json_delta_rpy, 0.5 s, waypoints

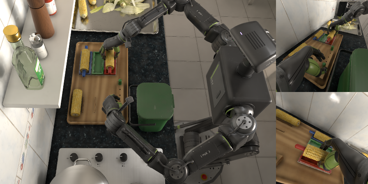R 599 -260 76, 6 18 -98, 100 -4 6, 38, tips 10 21 124, 25 73 125, 7 75 126, -10 43 56, -22 42 51. L 532 40 117, -41 -44 -80, -72 69 0, 26, tips 15 -26 124, 24 -68 126, 6 -67 125, -10 -40 66, -22 -39 60. Base. Camera 520 642 1227, -6 -51 -86, -100 -1 7

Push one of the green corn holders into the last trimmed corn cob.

{"right": {"position": {"x": -1.5, "y": -3.0, "z": -37.2}, "rotation": {"roll": 0.9, "pitch": 0.4, "yaw": -0.7}, "grip": 0.24, "thumb": {"thumb_x": 5.0, "thumb_y": 28.7, "thumb_z": -8.6}, "index": {"index_x": -2.1, "index_y": -14.0, "index_z": -3.5}, "middle": {"middle_x": -1.0, "middle_y": -15.3, "middle_z": -4.9}, "ring": {"ring_x": -0.1, "ring_y": 0.3, "ring_z": -0.2}, "little": {"little_x": 0.6, "little_y": -0.8, "little_z": 0.6}}, "left": {"position": {"x": 2.0, "y": -19.2, "z": -45.4}, "grip": 0.17, "thumb": {"thumb_x": 0.0, "thumb_y": -5.0, "thumb_z": 0.0}, "index": {"index_x": 0.0, "index_y": 6.0, "index_z": 0.0}, "middle": {"middle_x": 0.0, "middle_y": 4.0, "middle_z": 1.0}, "ring": {"ring_x": -0.1, "ring_y": 0.1, "ring_z": -0.3}, "little": {"little_x": 0.3, "little_y": 0.0, "little_z": 0.4}}, "base": {"forward": 0.0, "left": 0.1, "turn_left": 0.0}}
